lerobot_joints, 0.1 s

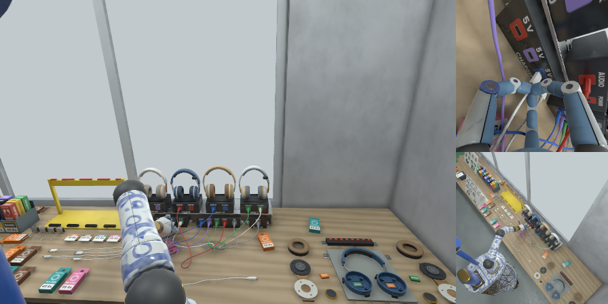R joints -32 72 -7 78 57 -31 28, 733 212 36, 83 -11 -55, 23 -83 51, 0, tips 0 -9 133, 5 2 131, -8 5 133. Torso joints 589. Base. Camera -267 -179 784, 94 8 -33, 7 -100 -4
{"j1.pos": -31.8, "j2.pos": 72.4, "j3.pos": -7.2, "j4.pos": 78.2, "j5.pos": 56.9, "j6.pos": -30.9, "j7.pos": 28.0, "grip.pos": 0, "thumb_x.pos": 0.0, "thumb_y.pos": -9.3, "thumb_z.pos": 132.9, "index_x.pos": 4.8, "index_y.pos": 2.5, "index_z.pos": 131.3, "middle_x.pos": -8.0, "middle_y.pos": 4.8, "middle_z.pos": 133.2, "t1.pos": 588.7, "forward.pos": 0.0, "left.pos": 0.0, "turn_left.pos": 0.0}

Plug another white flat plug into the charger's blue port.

{"j1.pos": -31.5, "j2.pos": 73.5, "j3.pos": -7.6, "j4.pos": 75.8, "j5.pos": 58.1, "j6.pos": -29.9, "j7.pos": 26.6, "grip.pos": 7, "thumb_x.pos": 0.0, "thumb_y.pos": 7.5, "thumb_z.pos": 119.5, "index_x.pos": -14.0, "index_y.pos": -8.0, "index_z.pos": 113.0, "middle_x.pos": 14.1, "middle_y.pos": -8.2, "middle_z.pos": 111.2, "t1.pos": 588.8, "forward.pos": -0.1, "left.pos": 0.2, "turn_left.pos": 0.0}
